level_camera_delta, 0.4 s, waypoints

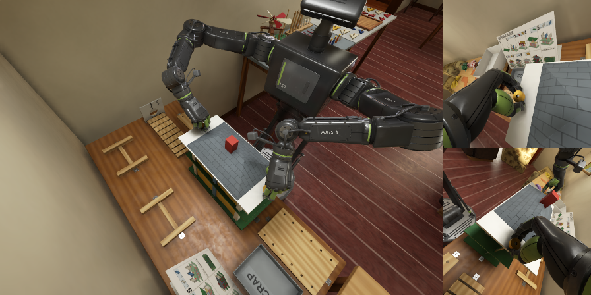R -65 639 559, -1 100 1, 79 1 -61, 21, tips 14 28 125, 24 64 126, 7 64 125, -10 40 61, -21 40 55. L 182 639 276, 0 100 -1, 15 1 99, 21, tips 15 -28 124, 24 -65 125, 6 -64 125, -9 -40 61, -20 -40 55. Base. Camera 939, 3 82 57, 100 -4 0

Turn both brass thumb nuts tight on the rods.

R502500500499582500485t504516496i498491497m500495498r500501496l500500498 L500501499499586499485t501486497i499508498m500506498r499500496l500500498 B500500500
